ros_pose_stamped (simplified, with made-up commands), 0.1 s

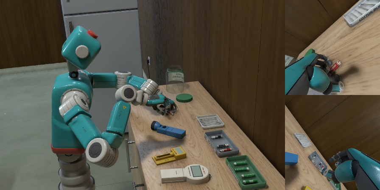R 378 -219 148, 47 4 -88, 88 8 47, 10, tips 10 17 82, 10 45 82, 4 29 49, -6 26 43, -14 25 39. L 450 42 -2, 7 -14 -99, -92 -40 -1, 15, tips 10 -14 71, 11 -49 72, 4 -29 49, -6 -26 44, -14 -26 39. Camera 175 -1256 660, 11 91 -39, 99 -15 -7
right_pose: {position: {x: 0.3781, y: -0.2194, z: 0.1483}, orientation: {x: 0.655, y: 0.715, z: 0.178, w: 0.167}}
right_gripper: {position: 0.0096}
right_thumb: {thumb_x: 0.0105, thumb_y: 0.0172, thumb_z: 0.0820}
right_index: {index_x: 0.0100, index_y: 0.0446, index_z: 0.0824}
right_middle: {middle_x: 0.0044, middle_y: 0.0289, middle_z: 0.0491}
right_ring: {ring_x: -0.0064, ring_y: 0.0265, ring_z: 0.0434}
right_little: {little_x: -0.0142, little_y: 0.0255, little_z: 0.0391}
left_pose: {position: {x: 0.4500, y: 0.0418, z: -0.0020}, orientation: {x: 0.834, y: -0.547, z: 0.067, w: 0.040}}
left_gripper: {position: 0.0154}
left_thumb: {thumb_x: 0.0104, thumb_y: -0.0137, thumb_z: 0.0709}
left_index: {index_x: 0.0107, index_y: -0.0494, index_z: 0.0718}
left_middle: {middle_x: 0.0041, middle_y: -0.0286, middle_z: 0.0491}
left_ring: {ring_x: -0.0065, ring_y: -0.0264, ring_z: 0.0440}
left_little: {little_x: -0.0140, little_y: -0.0259, little_z: 0.0391}

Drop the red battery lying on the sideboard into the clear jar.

right_pose: {position: {x: 0.3787, y: -0.2195, z: 0.1481}, orientation: {x: 0.655, y: 0.715, z: 0.178, w: 0.167}}
right_gripper: {position: 0.0094}
right_thumb: {thumb_x: 0.0104, thumb_y: 0.0173, thumb_z: 0.0820}
right_index: {index_x: 0.0099, index_y: 0.0444, index_z: 0.0824}
right_middle: {middle_x: 0.0043, middle_y: 0.0290, middle_z: 0.0489}
right_ring: {ring_x: -0.0064, ring_y: 0.0265, ring_z: 0.0433}
right_little: {little_x: -0.0139, little_y: 0.0255, little_z: 0.0390}
left_pose: {position: {x: 0.4502, y: 0.0415, z: -0.0054}, orientation: {x: 0.834, y: -0.547, z: 0.066, w: 0.040}}
left_gripper: {position: 0.0117}
left_thumb: {thumb_x: 0.0114, thumb_y: -0.0187, thumb_z: 0.0719}
left_index: {index_x: 0.0107, index_y: -0.0454, index_z: 0.0728}
left_middle: {middle_x: 0.0033, middle_y: -0.0287, middle_z: 0.0489}
left_ring: {ring_x: -0.0070, ring_y: -0.0265, ring_z: 0.0439}
left_little: {little_x: -0.0138, little_y: -0.0259, little_z: 0.0391}
